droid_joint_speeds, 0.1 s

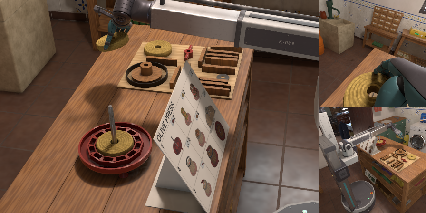R joints 4 95 260 -36 -70 96, 886 -160 234, 40 2 -91, 6 -100 0, 93, tips 15 -16 119, 21 104 118, 3 114 119, -12 115 113, -29 102 98. Torso joints 712. Base. Camera 291 1452 1137, 21 -79 -58, -97 -22 -5

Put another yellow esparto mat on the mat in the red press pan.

[-0.15, 0.07, 0.037, -0.07, -0.15, 0.10, 0.00, 0.000, 0.000, 0.000, 0.000, 0.000, 0.000, 0.000, 0.000, 0.000, 0.000, 0.000, 0.000, 0.000, 0.000, 0.000, 0.000, 0.000, 0.000, 0.00]
